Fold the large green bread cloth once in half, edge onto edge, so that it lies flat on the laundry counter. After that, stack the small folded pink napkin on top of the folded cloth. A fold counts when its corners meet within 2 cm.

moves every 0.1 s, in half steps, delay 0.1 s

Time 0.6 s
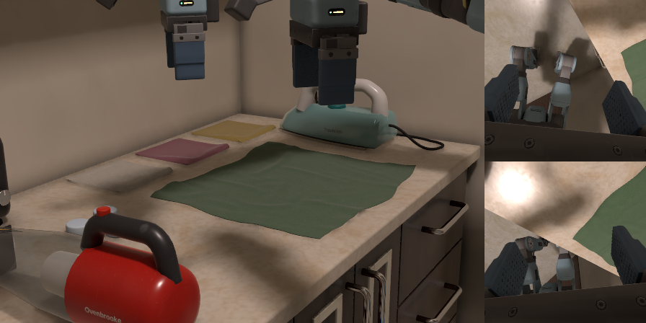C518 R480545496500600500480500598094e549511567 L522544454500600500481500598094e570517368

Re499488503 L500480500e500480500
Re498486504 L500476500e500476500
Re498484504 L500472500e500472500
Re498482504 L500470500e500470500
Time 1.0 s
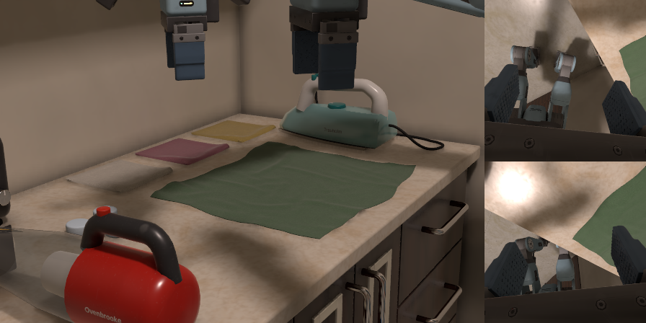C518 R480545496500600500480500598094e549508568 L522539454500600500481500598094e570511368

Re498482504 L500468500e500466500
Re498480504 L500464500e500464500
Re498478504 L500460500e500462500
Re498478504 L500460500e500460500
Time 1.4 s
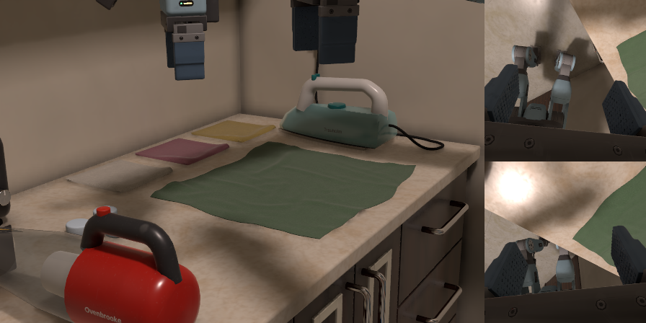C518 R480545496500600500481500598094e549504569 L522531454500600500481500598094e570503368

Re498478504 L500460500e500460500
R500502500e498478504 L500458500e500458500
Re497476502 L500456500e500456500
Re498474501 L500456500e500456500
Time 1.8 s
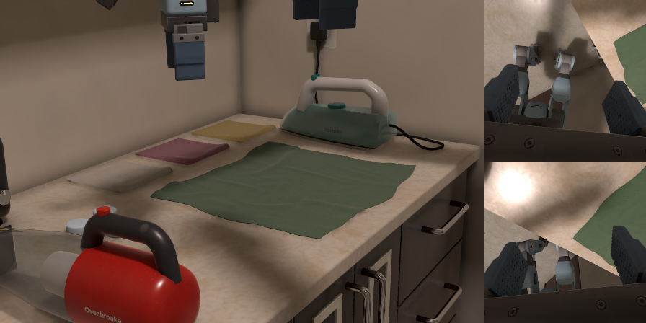C518 R480545496500600500480500598094e548499570 L522522454500600500481500598094e570494368

Re498476501 L500456500e500458500
Re498476501 L500456500e500458500
Re498476501 L500456500e500456500
Re498476501 L500458500e500458500
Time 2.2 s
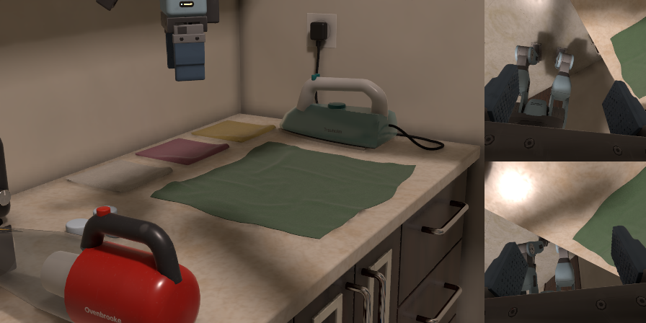C518 R480545496500600500480500598094e548493570 L522512454500600500481500598094e571484368

Re498476501 L500460500e500458500
Re497476499 L500462500e500460500
R500500500e497476499 L500464500e500462500
Re499478498 L500466500e499464498
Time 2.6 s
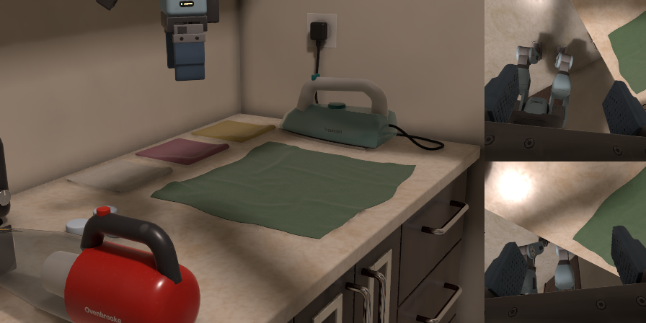C518 R480545496500600500480500598094e547488570 L522503454500600500481500598094e570475368

Re499480498 L500468500e499466498
Re499482498 L500472500e500472500
R500498500e499486498 L500476500e500476500
Re500488500 L500478500e502476499
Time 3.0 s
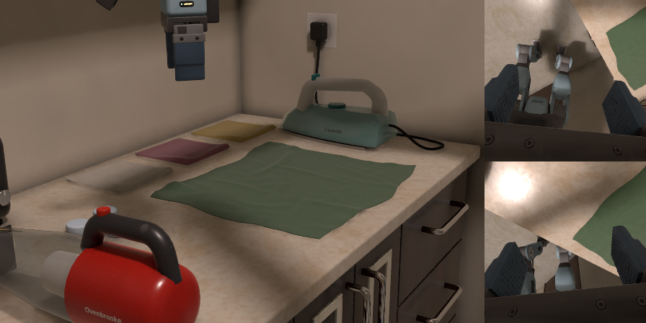C518 R480545496500600500480500598094e547484569 L523497454500600500481500598094e570469368

Re500490500 L500482500e500482500
L500488500e500490500
L500490500
hold
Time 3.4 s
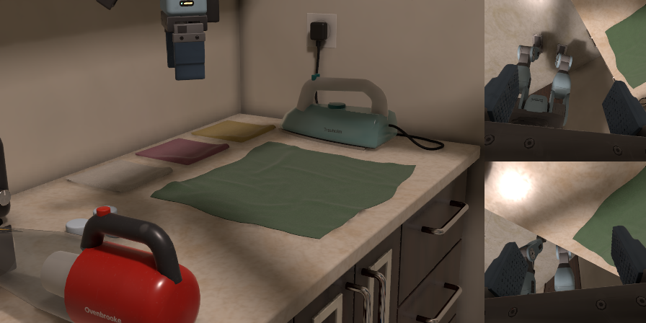C518 R480545496500600500480500598094e547483569 L523493454500600500481500598094e570466368

hold
R501498504500500500496
R505506521500504500500
R511514541500506500489
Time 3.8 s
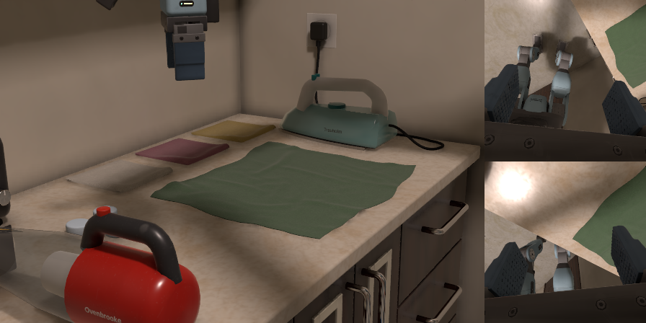C518 R480545497500600500481500598090e547483571 L523493454500600500481500598094e570466368

R516524566500510500500e527500554
R521530585500514500492
R522532594500516500500
R523534595500514500493
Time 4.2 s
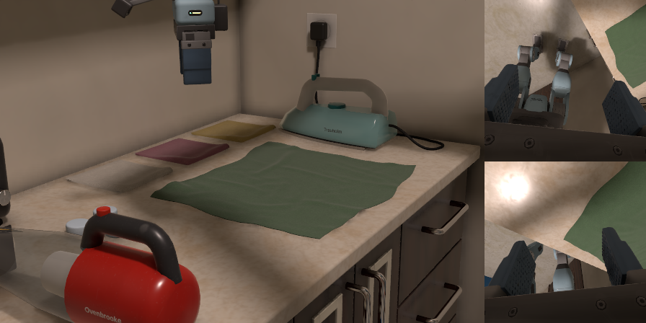C518 R484551513500600500490500599075e554485584 L523493454500600500481500598094e571466368

R523534595500514500500
R525534594500516500492e544506562
R524534592500516500500e544506555
R522534594500514500492e545508552
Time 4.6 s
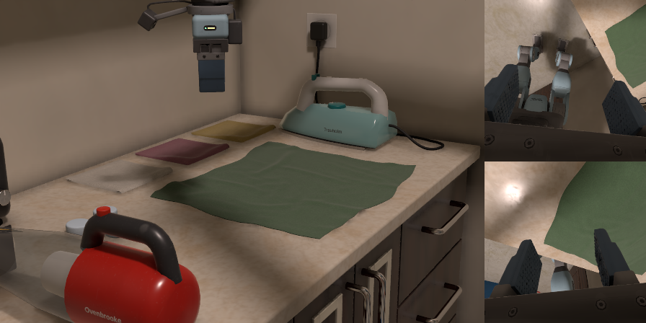C518 R489558533500600500501500600060e564487598 L522493454500600500481500598094e570466368

R523534595500514500500e545508549
R523534595500514500493
R522534594500514500500
R522534594502516499492
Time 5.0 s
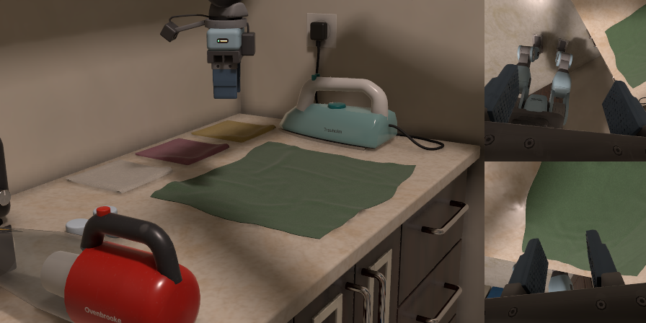C518 R494566554499600500512500599045e575489608 L523493454500600500481500598094e570466368

R523532595502516499500
R525534594500514500494
R524534592500514500500e542502530
R524534592500514500500e540500526
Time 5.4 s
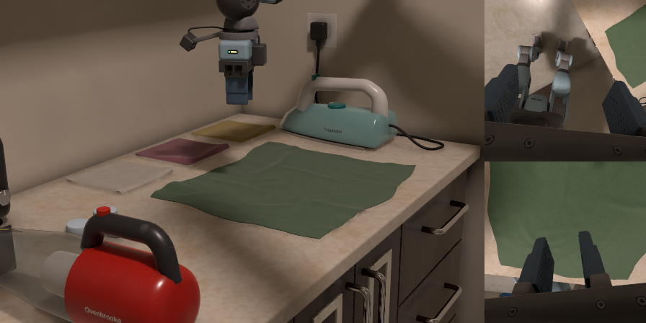C518 R499574575500600500523500597031e585491616 L523493454500600500481500598094e570466368

R522532594500514500500e535502523
R522534594500514500500
R523534595500514500500
R525534594500514500500
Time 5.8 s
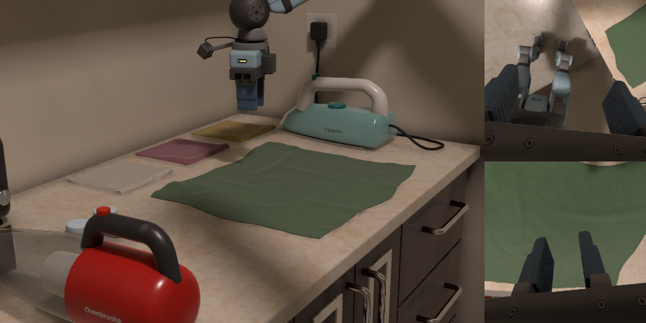C518 R504581596500600500534500594031e592492621 L523493454500600500481500598094e570466368

R522534594500514500500
R522534594500514500500
R522534594502514499500
R524534592502514499500
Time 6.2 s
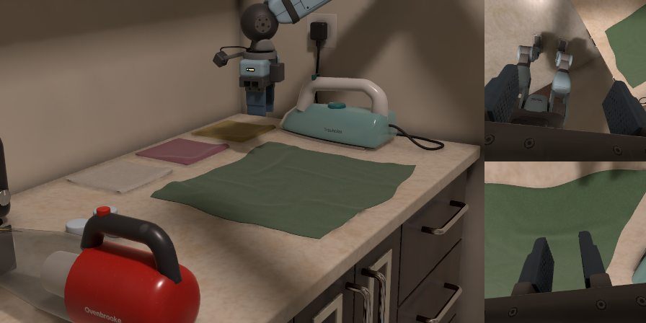C518 R509589617500600499544500590031e597494623 L523493454500600500481500598094e570466368

R523532591500514500500e506502501
R521530585501514502500
R515522565501510502500
R512516543500506500500
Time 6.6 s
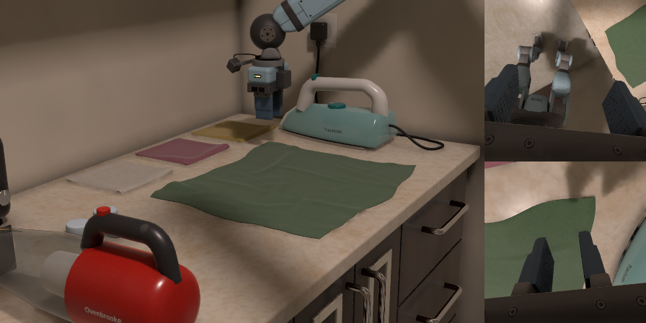C518 R514596636500600500553500585031e597496623 L523493454500600500481500598094e570466368

R506508523
hold
hold
hold
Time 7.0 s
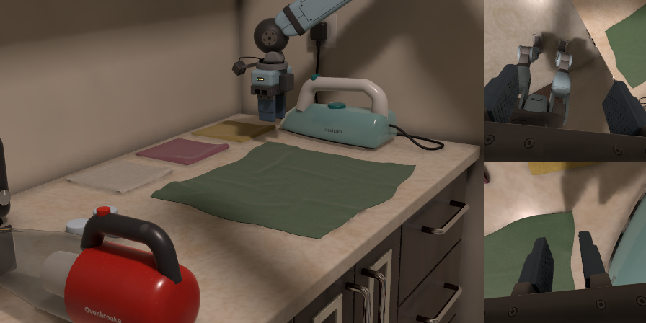C518 R515597640500600500554500584031e597496623 L523493454500600500481500598094e570466368

R499516503
R497536507
R496548508
R496548508
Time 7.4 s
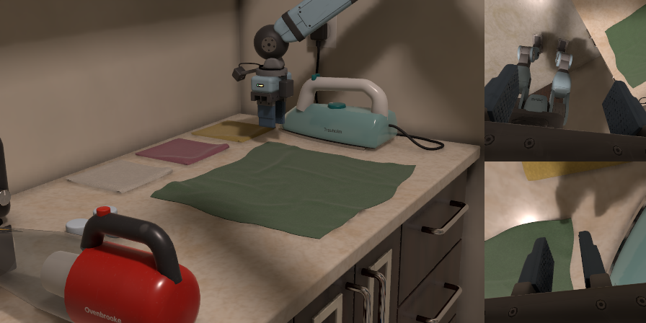C518 R515604641500600500554500584031e594500621 L523493454500600500481500598094e570466368

R497538507
R499530503
R500524500
R501522502
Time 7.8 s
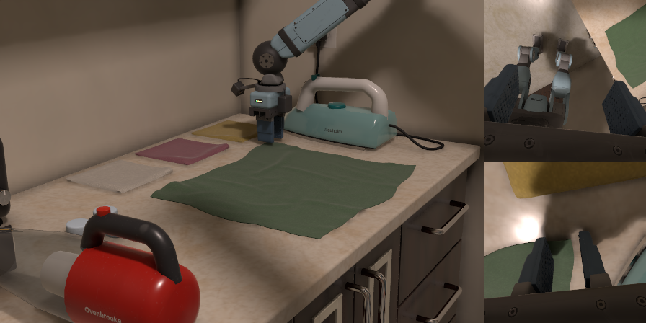C518 R515611642500600500554500584031e591505618 L523493454500600500481500598094e570466368

R501512502500498500500
R500510500
R500510500
hold
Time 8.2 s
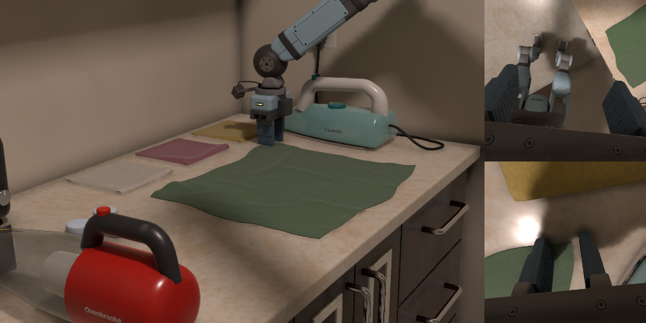C518 R515612642499600499554501584031e590505618 L523493453500600500481500598094e570466368

R500508500502500499500
R498506497
R497502495502500499492
R496502493
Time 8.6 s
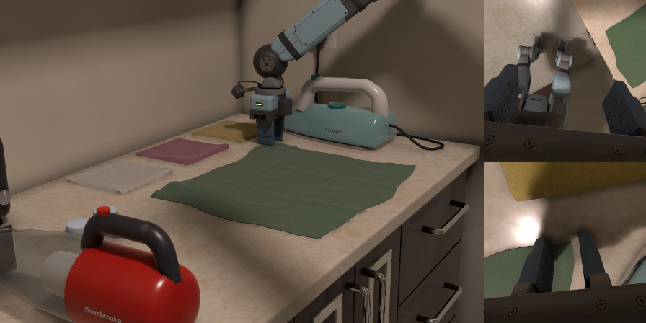C518 R514611642500600500554500584031e590505618 L523493454500600500481500598094e570466368

R496502493499500498485
R496502493
R496502493500500500492
R494502492
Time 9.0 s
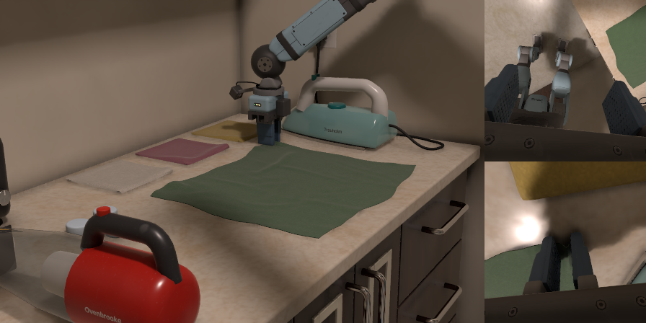C518 R513611640500600500554500584006e590505617 L523493454500600500481500598094e570466368

R496502493502500499503
hold
R499502498500500500500
hold
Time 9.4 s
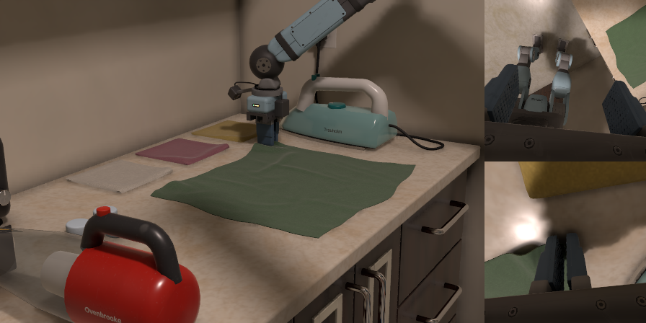C518 R513611639500600500554500584008e589505617 L523493454500600500481500598094e570466368

R500502500500500500495
hold
hold
hold
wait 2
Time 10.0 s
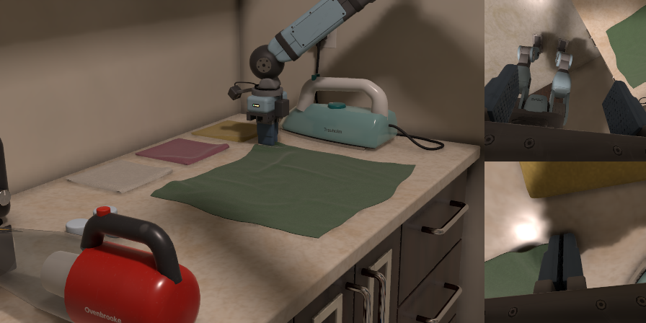C518 R513611639500600500554500584002e589505617 L523493454500600500481500598094e570466368

R498478497e504480507
R496452493e513468515
R490426485e523462520
R485410474e525456519
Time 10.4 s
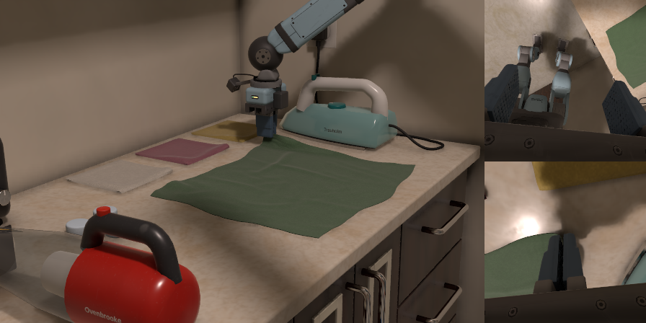C518 R511602638500600500554500584002e592499620 L522493454500600500480500598094e570466368

R476408461
R469416451
R461426442
R456434435
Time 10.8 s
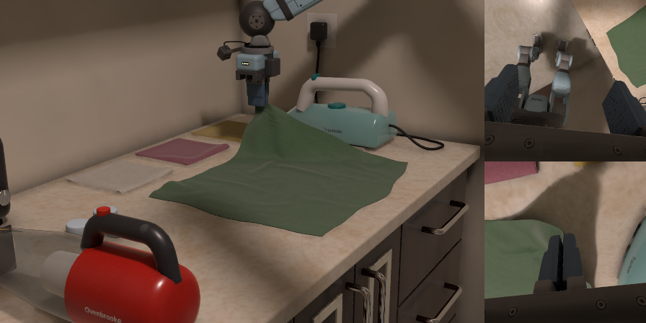C518 R505583627500600500554500584002e595493622 L523493454500600500481500598094e570466368

R453444428
R449452421
R447464418
R444474414e449490467
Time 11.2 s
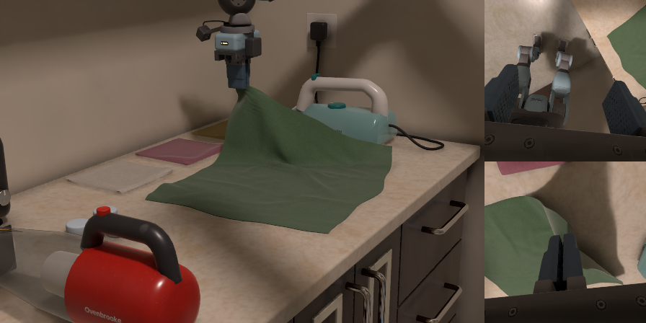C518 R494572610500600500554500584002e587491618 L523493454500600500481500598094e570466368

R444486414
R444496414
R446508413
R444516414
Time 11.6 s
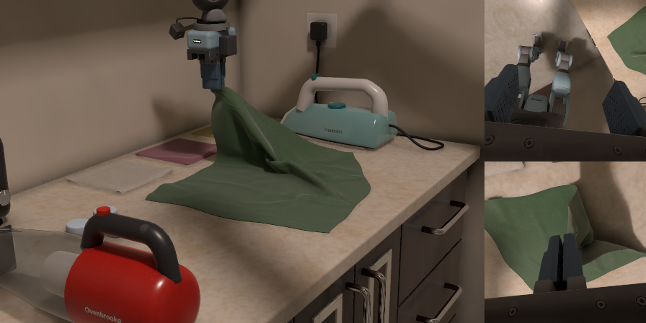C518 R482571591501600500554499584002e575491608 L523493454500600500481500598094e570466368

R446528416
R448540419e441518434
R451550424
R453558430
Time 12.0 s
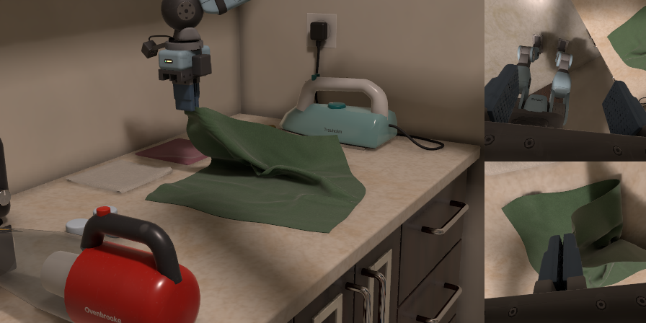C518 R470579574501600500554500584002e561496593 L523493454500600500481500598094e570466368

R461570439
R468574449
R478562464
R485544478
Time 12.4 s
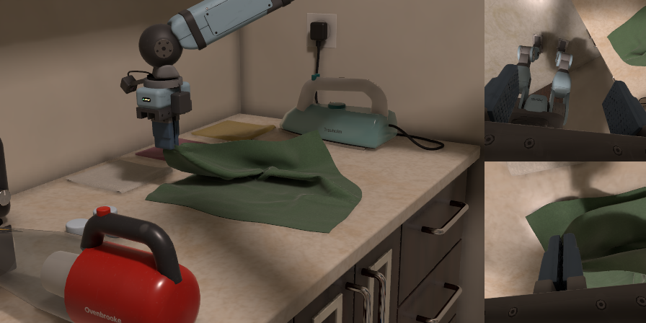C518 R463594562501600500554499584002e553507578 L522493454500600500481500598094e570466368

R493522490
hold
hold
hold
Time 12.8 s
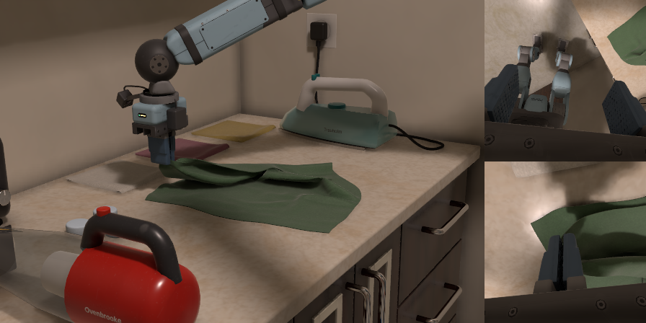C518 R462597561500600500554500584002e552509576 L523493454500600500481500598094e570466368

hold
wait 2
R489500491
R479502480
R480516477
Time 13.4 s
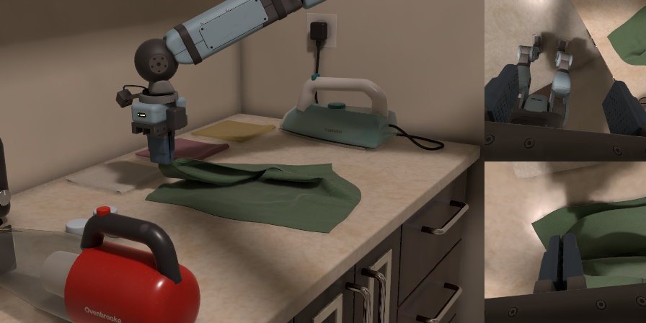C518 R461597559500600500554500584002e551511572 L523493454500600500481500598094e570466368

R484532484
R490542490
R493542493
R494538494
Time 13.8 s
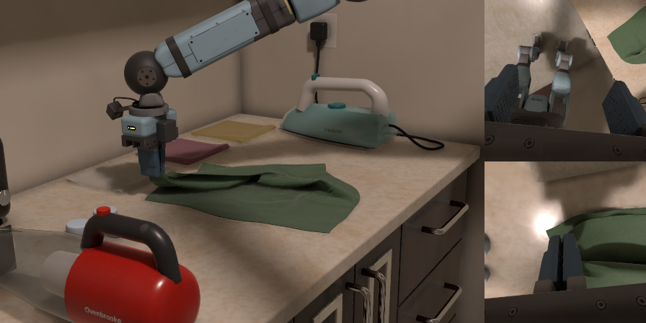C518 R458604556501600500554500584002e549518561 L522493454500600500481500598094e570466368

R493530493500500500519
R497518495
hold
hold
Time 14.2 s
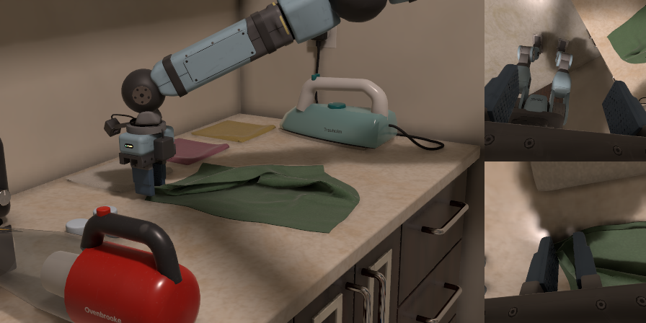C518 R457609555501600500554500584021e548522554 L522493454500600500481500598094e570466368

R500500500501500502509
hold
R498496501
R500478500
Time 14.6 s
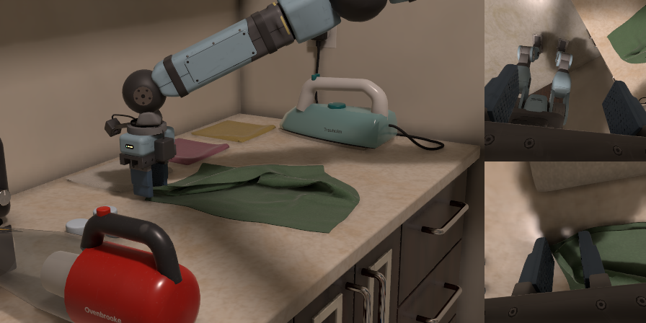C518 R457609555500600500554500584030e548522555 L523493454500600500481500598094e570466368

R503458501e500454550
R519442504500496500500
R543442502499494498500
R570456503497490499500
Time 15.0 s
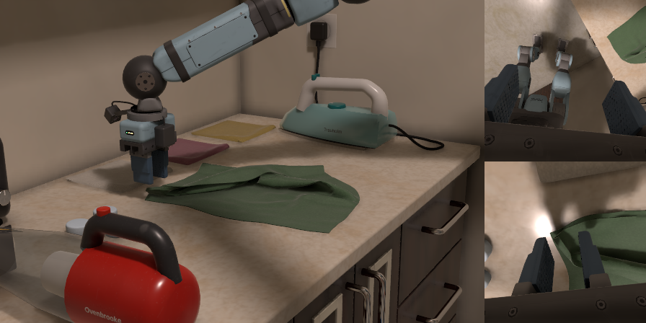C518 R460600555500600501552499585030e550510572 L522493454500600500481500598094e570466368

R592474503500486500503
R604484504500484500500e554454601
R604488504499484498500e556458586
R604490507499484498500
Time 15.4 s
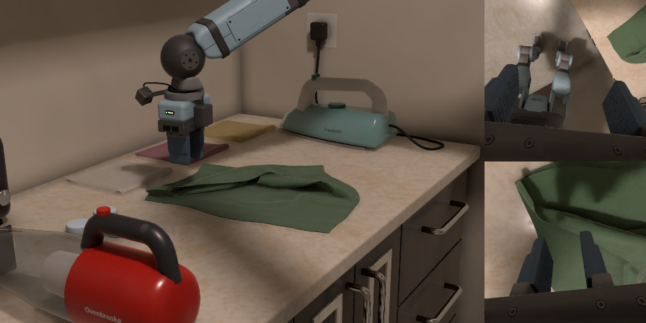C518 R480594556499600501543500590033e562499594 L523493454500600500481500598094e570466368

R602492511499482498500
R603496520499482498500
R598500528499484498500e563484561
R597504536499484498500e565482557
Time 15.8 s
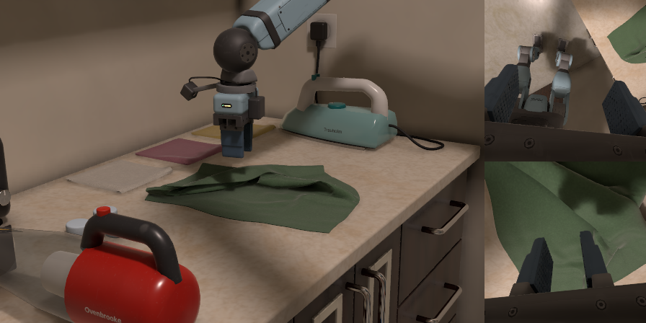C518 R502593559500600500531500595033e576495609 L523493454500600500481500598094e570466368

R594506543500484500500
R590510550500484500500
R585514558499484498500
R576516562501486497500
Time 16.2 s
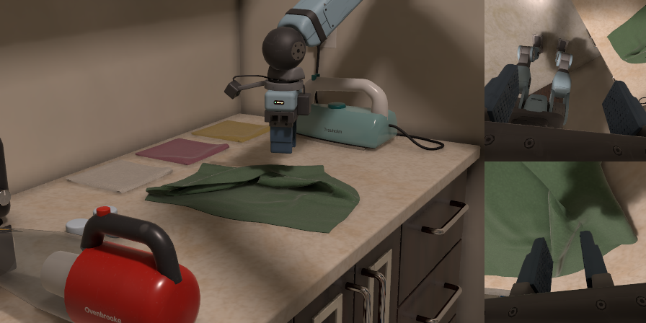C518 R522594569499600500520500598033e592493620 L523493454500600500481500598094e570466368

R568516561502488499500
R553514546500490500500
R535508530500494500500
R516504516
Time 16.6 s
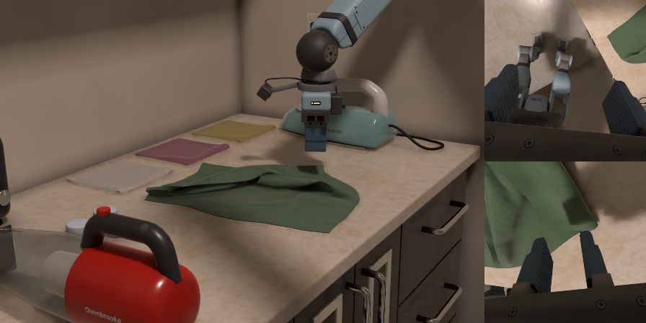C518 R536597581500600500511500599033e604492626 L523493454500600500481500598094e570466368

hold
hold
R500500500
R500500500500496500500
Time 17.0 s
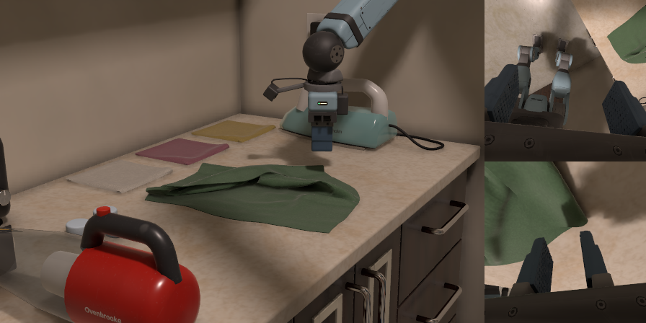C518 R537598582500600500511500599033e604492626 L522493454500600500481500598094e570466368

R500504493500484500500
R499508488497474499500
R498510487497468499500
R498510487497466499500e484496494
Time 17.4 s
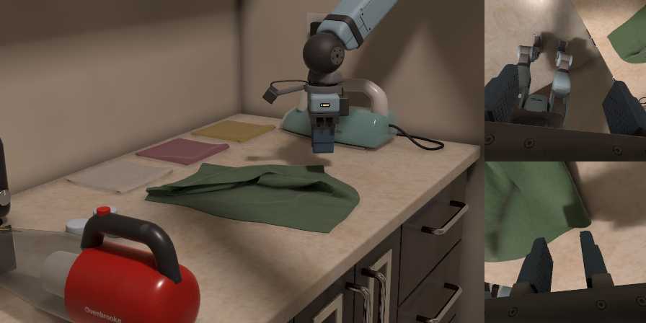C518 R537599580500600499497501600033e603493626 L523493454500600500481500598094e570466368

R500510486497468499500e483498492
R498510487499468498500
R501510487499466498500
R498510487497466499500
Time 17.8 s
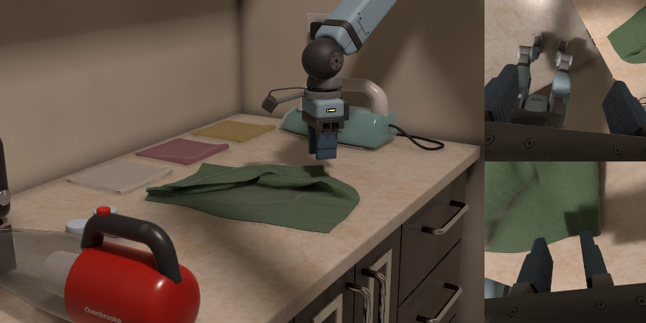C518 R537601577502600498471502596033e599493624 L523493454500600500481500598094e570466368

R499510488497468499500
R499510488497468499500
R500512486497468499500
R500516486499468498500
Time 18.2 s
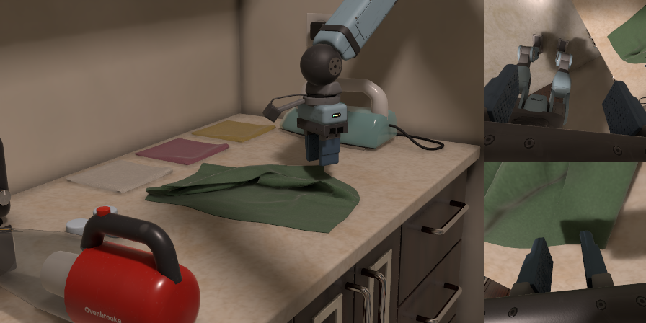C518 R537603574503600496448505585033e597494623 L523493454500600500481500598094e570466368

R500522490500476500500
R501526494498486501500
R501528497500492500500
R500524500500498500500
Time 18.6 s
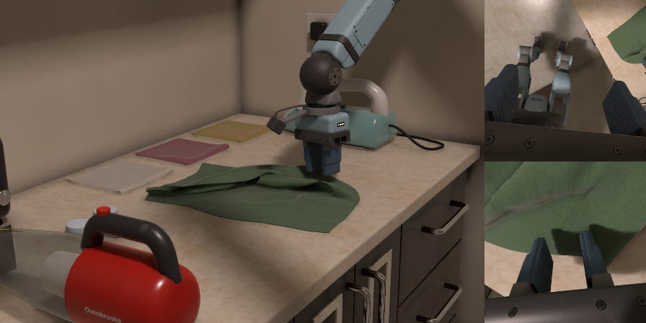C518 R537609572503600496435505576033e593496621 L523493454500600500481500598094e570466368

R497514502
R494504506500500500492
R496502508
R494502506500500500487
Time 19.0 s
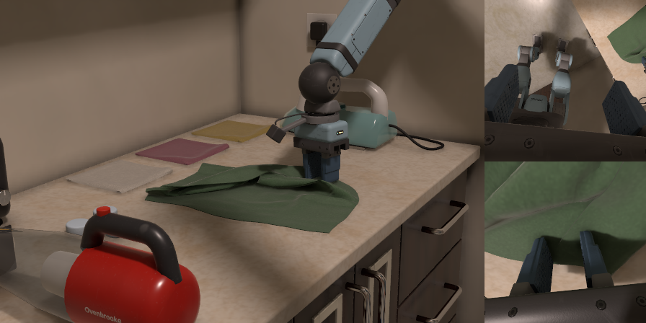C518 R536611573503600496435505576025e593497620 L523493454500600500481500598094e570466368

R494500506
R494500506500500500491
R493502507500500500492
R494502506
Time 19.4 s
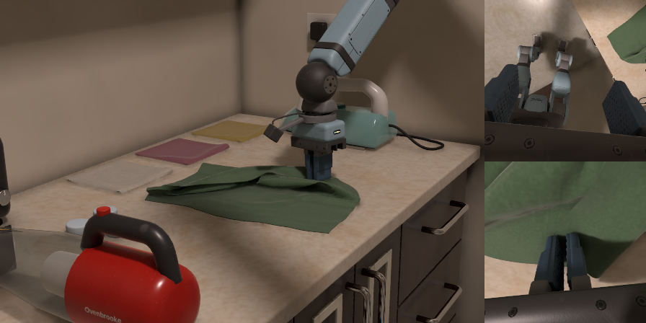C518 R535611575503600496435505576006e592497620 L523493454500600500481500598094e570466368

R498500504
R499500503
R498500501500500500495
hold
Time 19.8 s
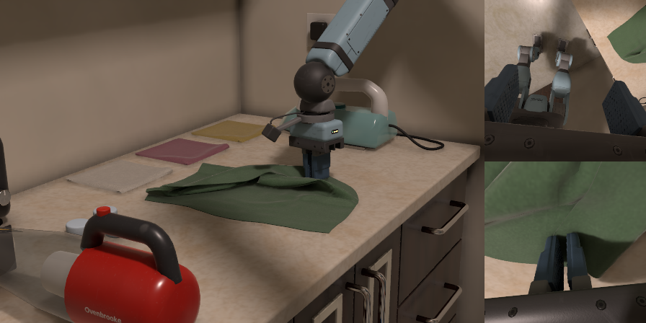C518 R534611575503600496435505576008e592497620 L523493454500600500481500598094e570466368

hold
hold
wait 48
R500494500500500500510e501492502
R502486499500500500534e501490502
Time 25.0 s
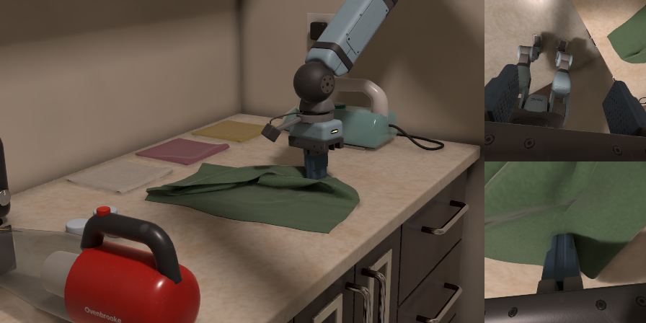C518 R534611575503600496435505576000e592497620 L523493454500600500481500598094e570466368

R506488494505500504500
R510494490510500508500
R513498487507500507500
R512500485
